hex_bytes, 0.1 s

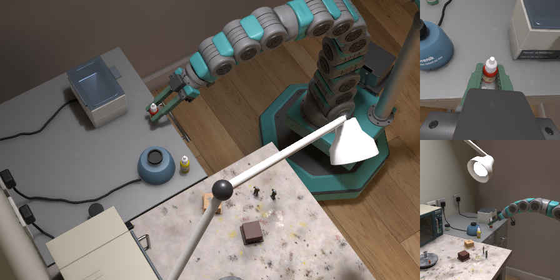R -123 1599 930, -70 62 -35, -45 0 90, 23. Camera 2403, 1 88 47, 100 -2 0

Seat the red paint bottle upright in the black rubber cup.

8CA79679B8357FE7D7BDF
